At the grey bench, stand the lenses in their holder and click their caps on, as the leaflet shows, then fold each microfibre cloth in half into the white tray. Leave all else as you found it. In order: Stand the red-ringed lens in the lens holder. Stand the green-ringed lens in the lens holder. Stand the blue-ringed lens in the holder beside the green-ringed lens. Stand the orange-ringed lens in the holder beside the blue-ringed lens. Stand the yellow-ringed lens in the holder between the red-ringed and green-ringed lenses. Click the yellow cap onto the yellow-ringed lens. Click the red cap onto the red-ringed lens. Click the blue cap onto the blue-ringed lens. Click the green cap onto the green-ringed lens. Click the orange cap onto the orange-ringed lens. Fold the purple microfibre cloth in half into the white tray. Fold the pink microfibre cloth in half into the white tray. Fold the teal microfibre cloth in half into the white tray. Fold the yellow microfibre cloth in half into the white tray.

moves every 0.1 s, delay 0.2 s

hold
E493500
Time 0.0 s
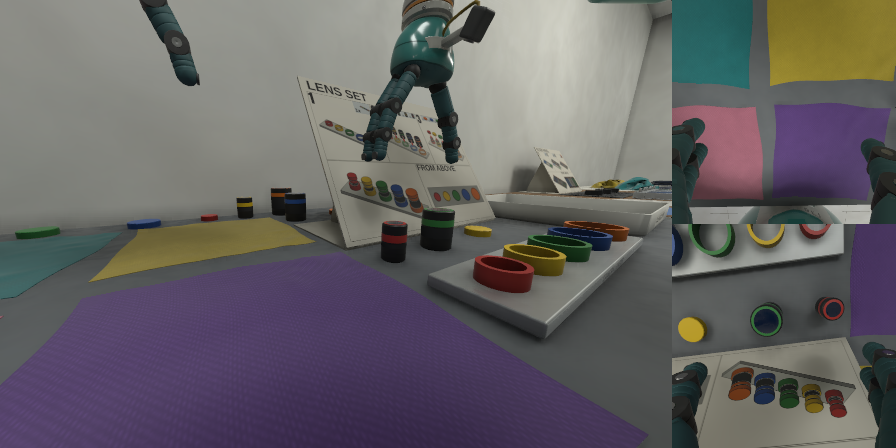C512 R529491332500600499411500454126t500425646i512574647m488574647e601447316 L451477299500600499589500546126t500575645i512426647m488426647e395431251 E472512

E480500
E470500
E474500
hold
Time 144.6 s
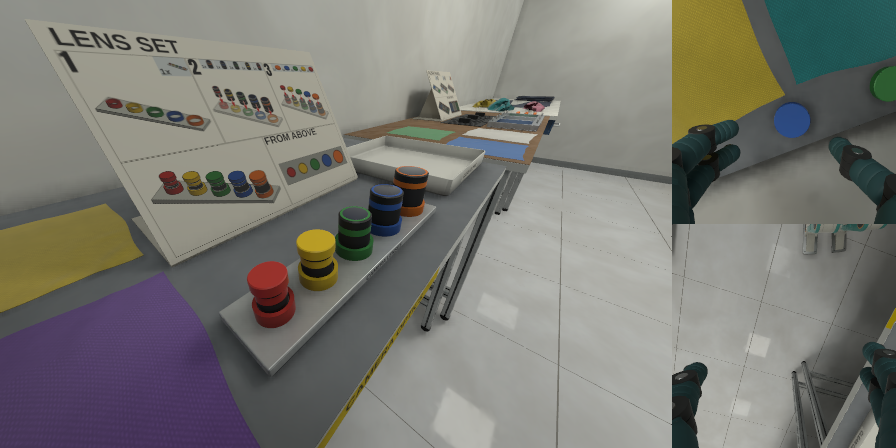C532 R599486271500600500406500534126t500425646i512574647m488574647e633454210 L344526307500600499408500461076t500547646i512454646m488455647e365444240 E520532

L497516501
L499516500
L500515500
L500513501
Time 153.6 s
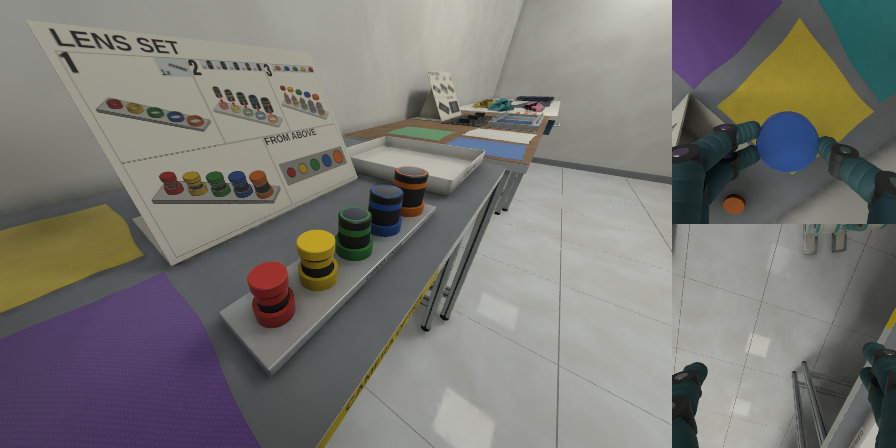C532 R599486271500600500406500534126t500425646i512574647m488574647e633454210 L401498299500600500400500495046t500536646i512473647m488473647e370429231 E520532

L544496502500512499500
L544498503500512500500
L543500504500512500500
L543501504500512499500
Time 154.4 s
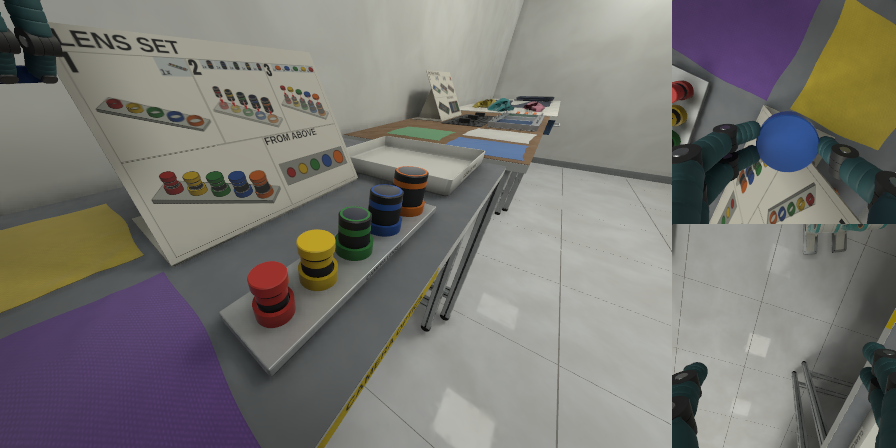C532 R599486271500600500406500534126t500425646i512574647m488574647e633454210 L440495301500600499405500532046t500536646i512473647m488473647e373435263 E520532

L543503508500509499500e529511545
L543505509500506499500e533509542
L542506510500503500500e537508539
L542507512500502500500e537509535
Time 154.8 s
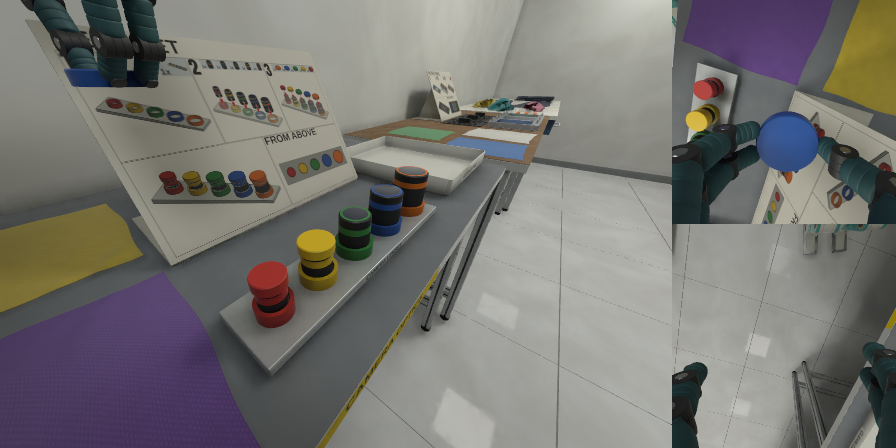C532 R599486271500600500406500534126t500425646i512574647m488574647e633453210 L461497305500600499411500546046t500536645i512473646m488473647e388442289 E520532

L541508513500502499500e538509530
L541507513501503499500
L541507512
L541507512500502500500
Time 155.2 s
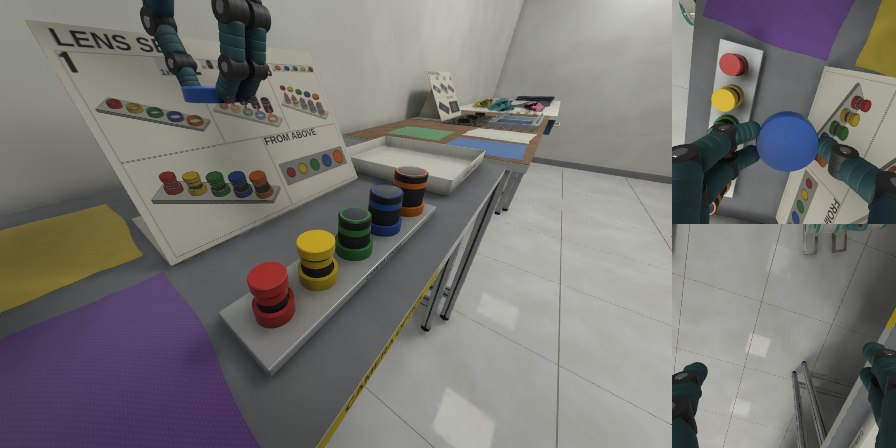C532 R599486271500600500406500534126t500425646i512574647m488574647e633454210 L477500310500600499412500548046t500536645i512473646m488473647e401445300 E520532

L542507512500503499500
L542508512500503499500
L541508512500502500500
L540507513501502500500
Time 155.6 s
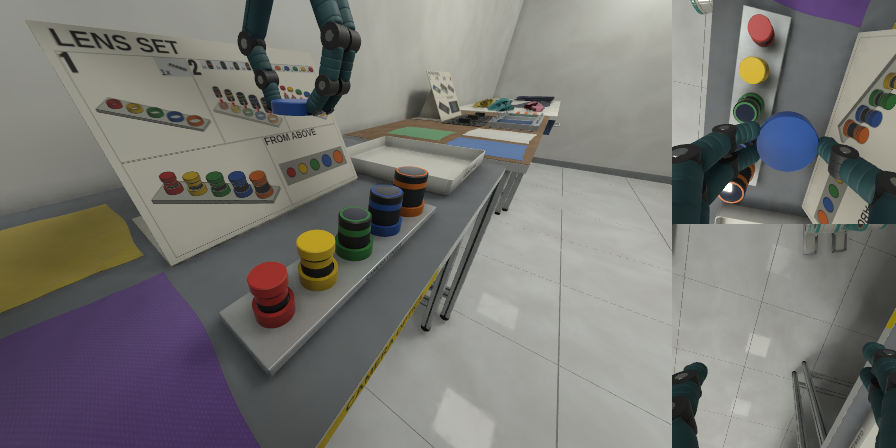C532 R599487271500600500406500534126t500425646i512574647m488574647e633454210 L496503315500600499414501552046t500536645i512473646m488473647e419449310 E520532

L538508512501503499500
L532509510
L526510507500502500500
L519510506
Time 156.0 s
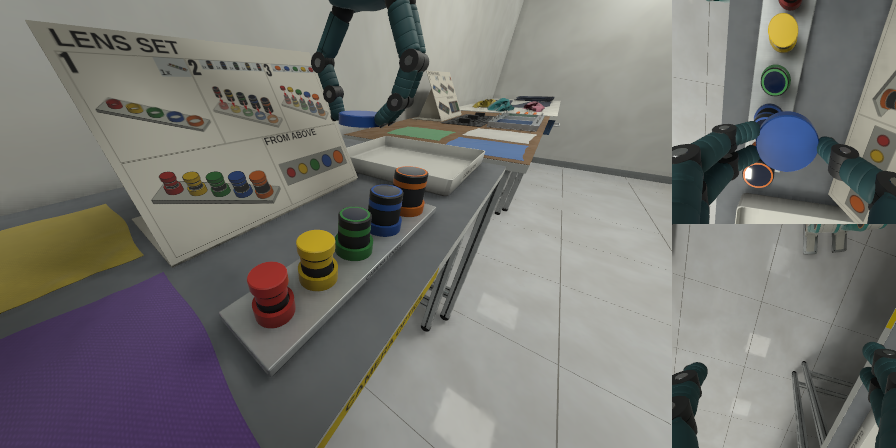C532 R599487271500600500406500534126t500425646i512574647m488574647e633454210 L513507320500600499416500555046t500536645i512473646m488473647e437452314 E520532

L514510504501501499500
L509512503
L506515502
L503516501
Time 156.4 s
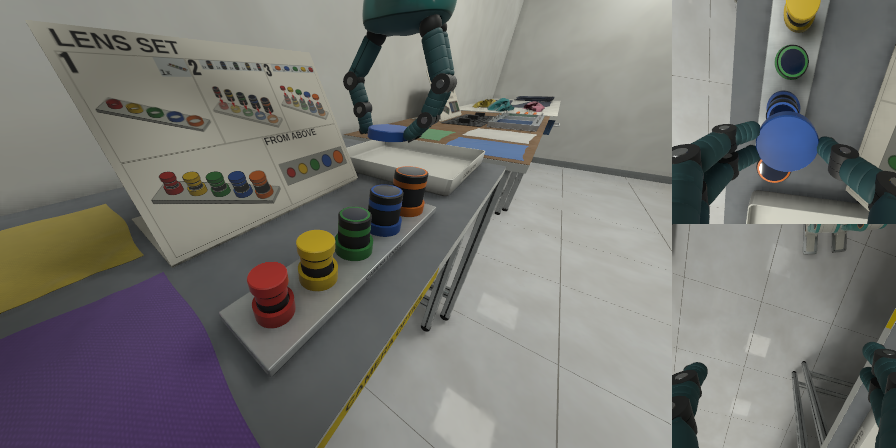C532 R599486271500600500406500534126t500425646i512574647m488574647e633454210 L521511322500600500417500556046t500536645i512473646m488473647e446455314 E520532

L501516500
L500515500
L499513500
L500508500
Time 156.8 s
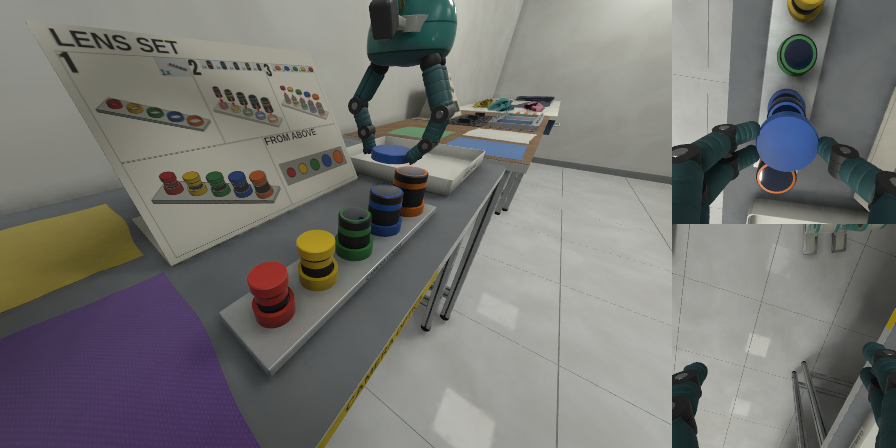C532 R599487271500600500406500534126t500425646i512574647m488574647e633454210 L522518323500600500417500556046t500536645i512473646m488473647e447459315 E520532

hold
hold
hold
L499504499
L499508499
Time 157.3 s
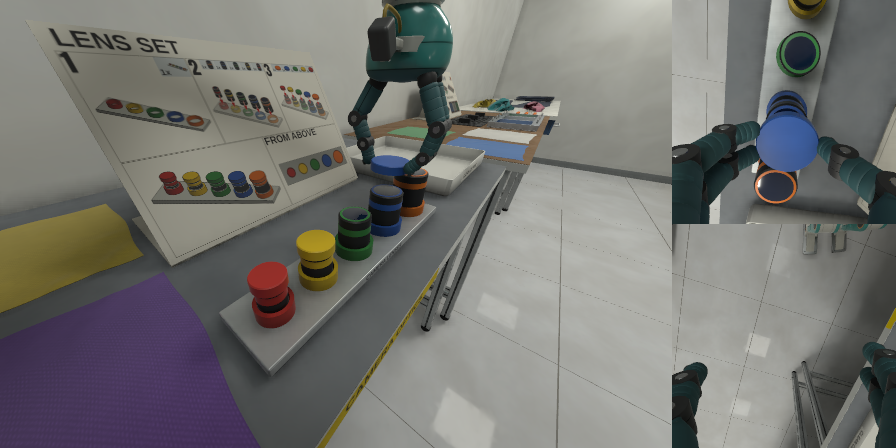C532 R599486271500600500406500534126t500425646i512574647m488574647e633454210 L522521323501600500417501556046t500536645i512473646m488473647e447460315 E520532

L499510500
L500510499
L500510499
L500509500
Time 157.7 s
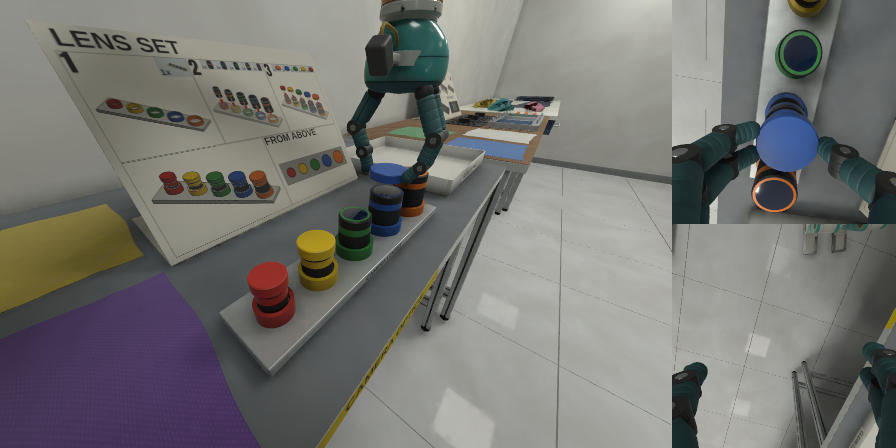C532 R599487271500600500406500534126t500425646i512574647m488574647e633454210 L522525323501600500417501556046t500536645i512473646m488473647e447463315 E520532

L500508500
L500506500
L500504500
L500504500
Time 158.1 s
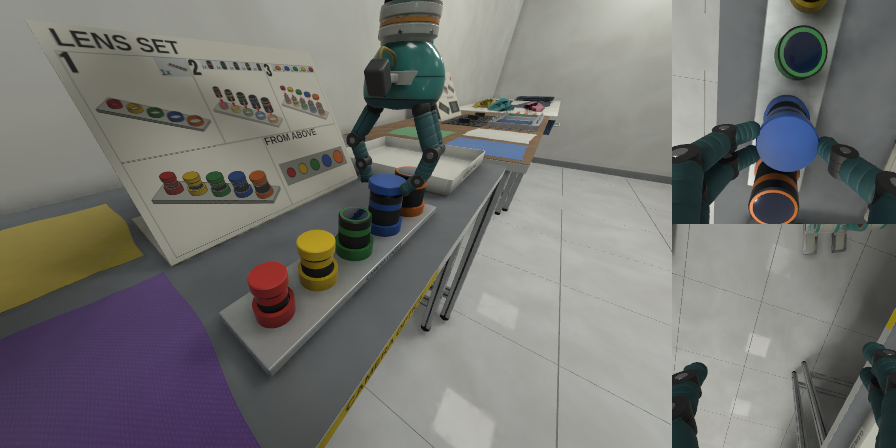C532 R599487271500600500406500534126t500425646i512574647m488574647e633454210 L522528322501600500417501556046t500536645i512473646m488473647e447464315 E520532

L500504500
L500503500
L500502500
hold
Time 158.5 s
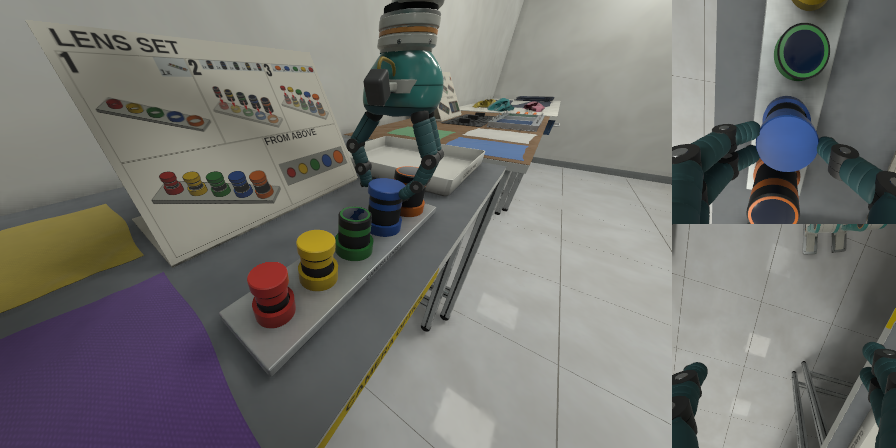C532 R599487271500600500406500534126t500425646i512574647m488574647e633454210 L522530323501600500417501556046t500536645i512473646m488473647e447465315 E520532

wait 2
L500501500t500486498i500512497m500512497
L500502500t500479495i500517495m500518495
L500502500t500478495i500518495
L500502500t500477494i500518494m500519495
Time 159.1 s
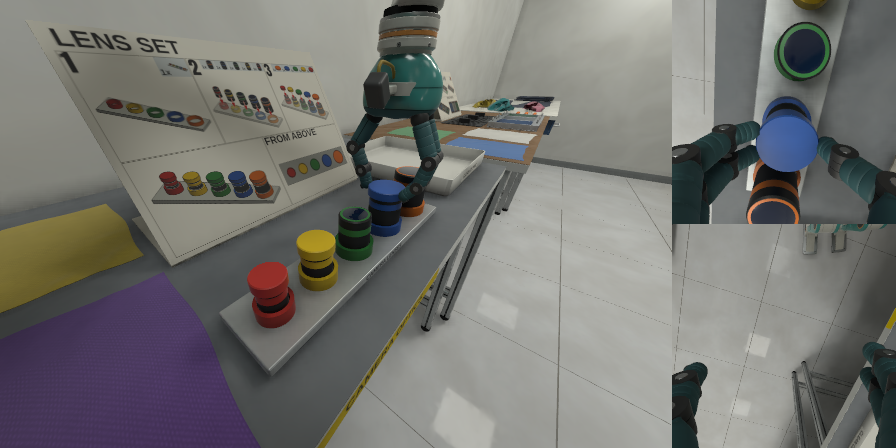C532 R599486271500600500406500534126t500425646i512574647m488574647e633454210 L522530322501600500417501556046t500536645i512473646m488473647e447465315 E520532

L500503500m500518495
L500504500
L500504500
L500505500
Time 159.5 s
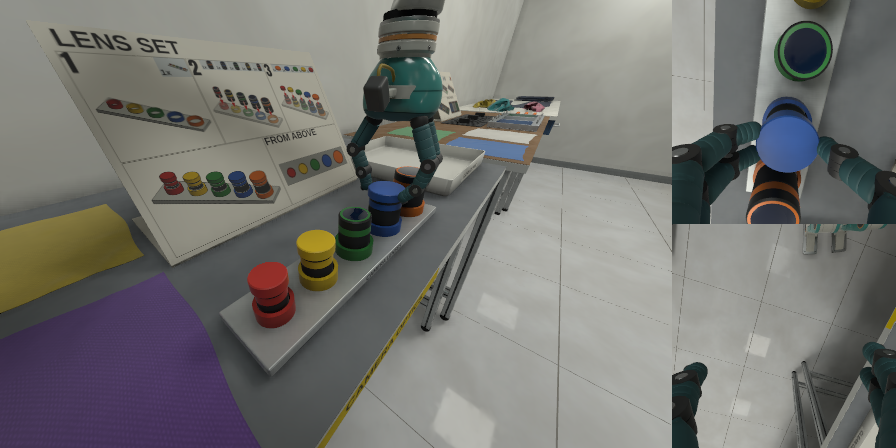C532 R599486271500600500406500534126t500425646i512574647m488574647e633454210 L522531322501600500417501556045t500535645i512474646m488474647e447466315 E520532

L500506501
L500506501
L499507500
L499507500
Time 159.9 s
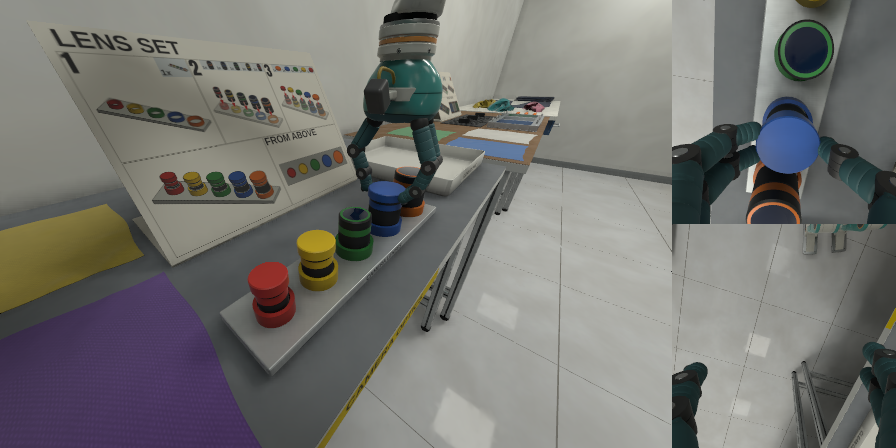C532 R599487271500600500406500534126t500425646i512574647m488574647e633454210 L522531323501600500417501556044t500535645i512474645m488474647e447466315 E520532

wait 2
L499505501
L499503501
L499501500
L499500500
L500499501
L500497500
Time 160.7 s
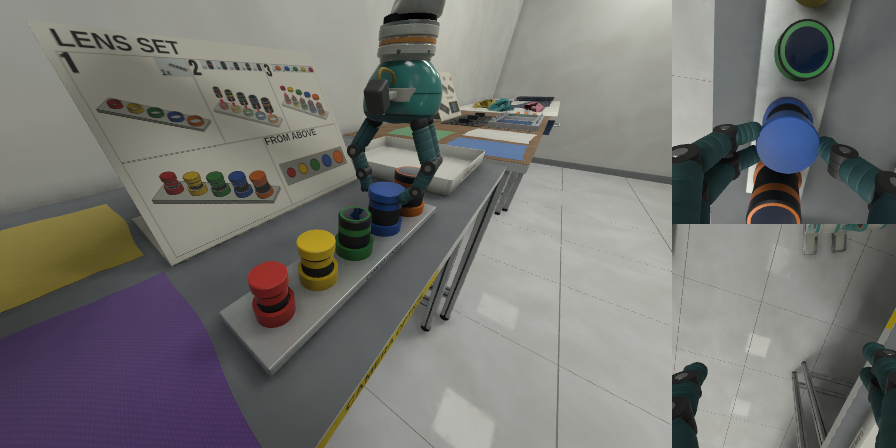C532 R599487271500600500406500534126t500425646i512574647m488574647e633454210 L522531323501600500417501556044t500535645i512474645m488474647e447466315 E520532

L500496500
L500495501
hold
hold
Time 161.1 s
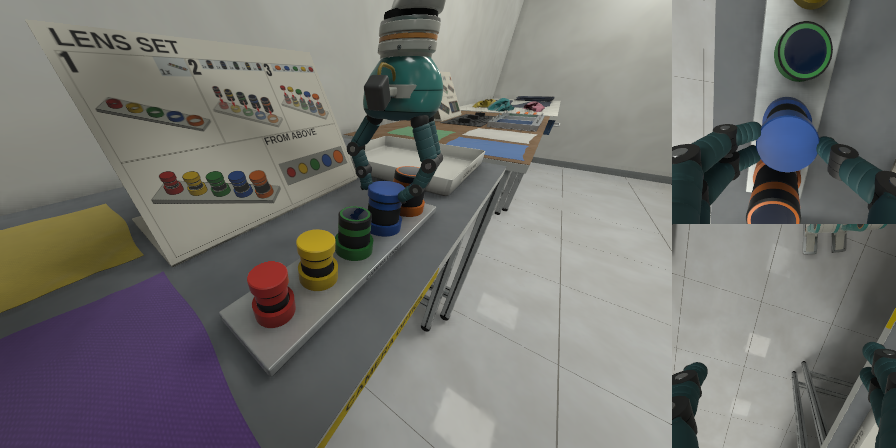C532 R599486271500600500406500534126t500425646i512574647m488574647e633454210 L522530323500600500417501556045t500535645i512474645m488474647e447465315 E520532

hold
L500501499
L500502499
L500503500
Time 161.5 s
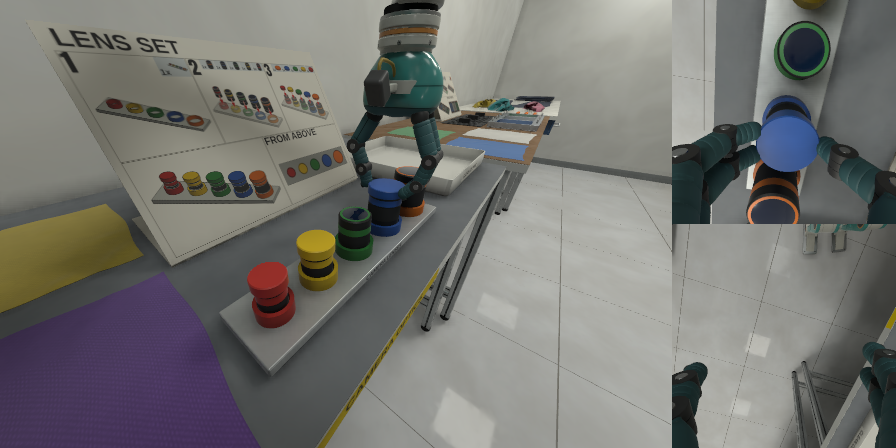C532 R599486271500600500406500534126t500425646i512574647m488574647e633454210 L522530323501600500417501556045t500535645i512474645m488474647e447465315 E520532

L500503500
hold
hold
Lt500483496i500513497m500513497
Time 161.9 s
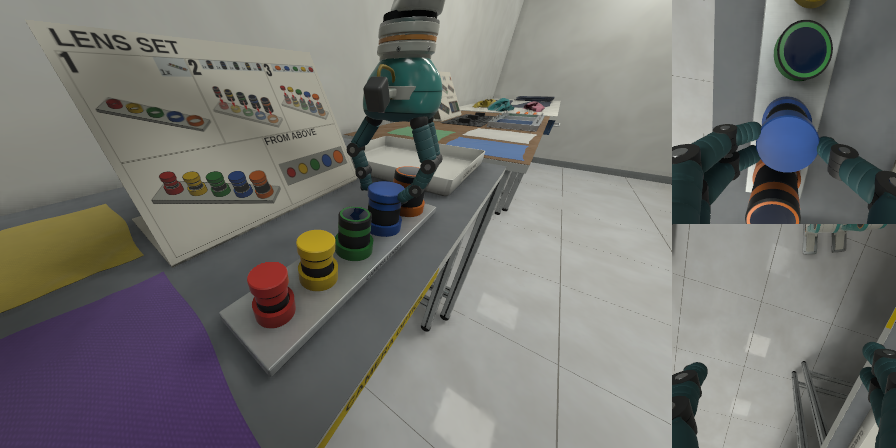C532 R599486271500600500406500534126t500425646i512574647m488574647e633454210 L522531322501600500417501556045t500536645i512474646m488474647e447466315 E520532

Lt500494499i500504499m500505499
Lt500501500i500499500m500499500
Lt500502500i500498500m500498500
Lt500503500i500497500m500497500
Lt500504500i500496500m500496500
Lt500509500i500488500m500486499
Lt500506500m500488499
Lt500501500i500491501
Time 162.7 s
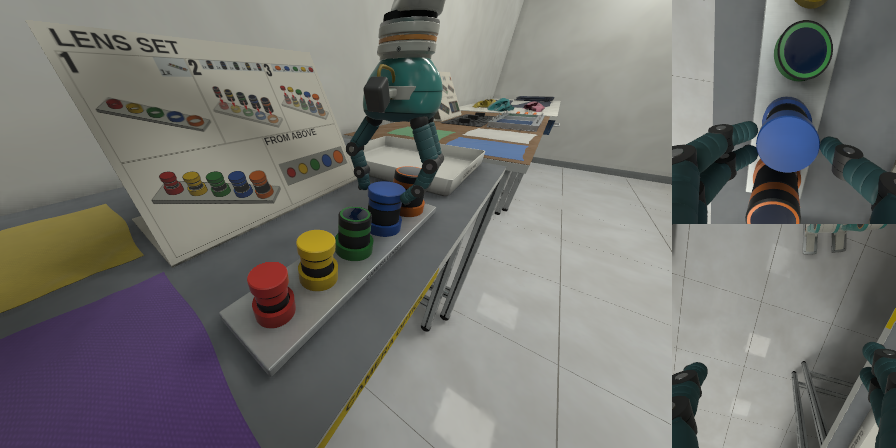C532 R599487271500600500406500534126t500425646i512574647m488574647e633454210 L522531322501600500417501556054t500540645i512469646m488469647e447466315 E520532

Lm500497500
hold
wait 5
L500492500t500501500i500498500m500499500
L500484500
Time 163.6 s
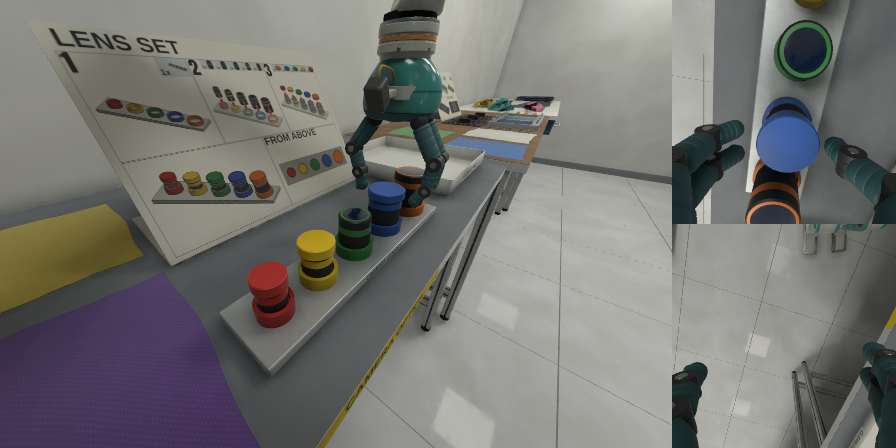C532 R599486271500600500406500534126t500425646i512574647m488574647e633454210 L522531322501600500417501556068t500543645i512459647m488458647e447466315 E520532

L500475500
L497470499m500499500
L488467496
L477468493500499501500e478479499
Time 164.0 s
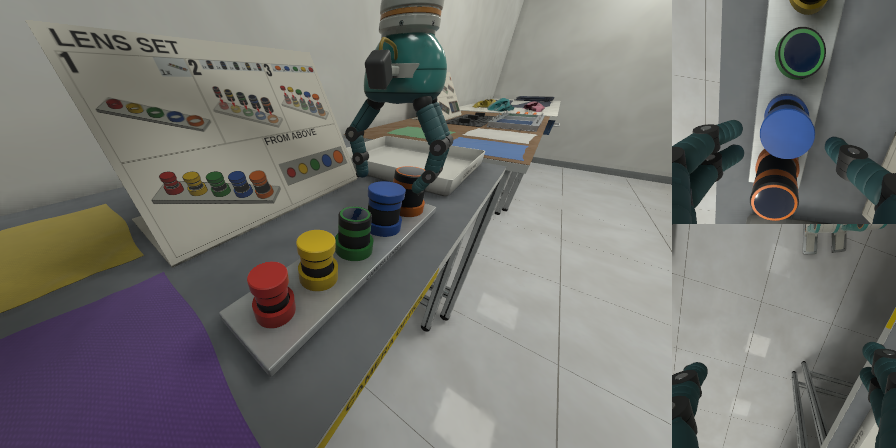C532 R599486271500600500406500534126t500425646i512574647m488574647e633454210 L522523323501600500417501556069t500544645i512457647m488458647e447461315 E520532

L468475491500498501500
L463482489499497500500
L460488488499497500500
L459489488
